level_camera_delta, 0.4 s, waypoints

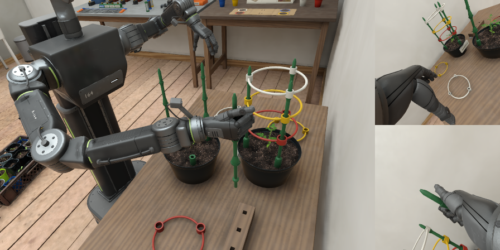R 105 337 480, 77 -22 59, 62 5 -79, 0, tips 54 81 67, 18 40 61, 4 41 58, -10 39 54, -24 38 50. L 23 425 1047, 0 100 0, -77 0 63, 81, tips 13 10 103, 18 -89 104, 3 -90 105, -11 -90 102, -24 -88 86. Base. Camera 737, -7 62 78, 99 11 0

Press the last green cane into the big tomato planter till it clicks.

R439459558500461501500t500499501i500500498m500501499r500500499l500500499 L500500500 B500500500
